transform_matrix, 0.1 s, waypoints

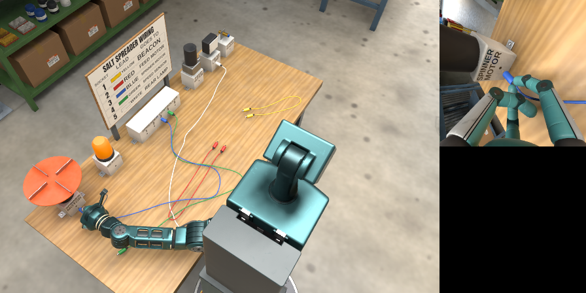R -192 643 45, 3 74 -67, -3 -67 -74, 17, tips 0 29 107, 9 5 151, -9 5 151. Base. Camera -379 -95 1320, 47 32 -83, 56 -83 0
matrix: 0.999 -0.031 0.033 -0.192 -0.046 -0.672 0.739 0.643 -0.001 -0.740 -0.673 0.045; gripper: 0.017; thumb: 0.000 0.029 0.107; index: 0.009 0.005 0.151; middle: -0.009 0.005 0.151
base: 0.000 0.000 0.000

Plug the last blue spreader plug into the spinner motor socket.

matrix: 0.999 -0.034 0.024 -0.192 -0.040 -0.676 0.735 0.650 -0.009 -0.736 -0.677 0.045; gripper: 0.002; thumb: 0.000 0.029 0.106; index: -0.001 0.000 0.145; middle: 0.000 0.001 0.146
base: 0.000 0.000 0.001
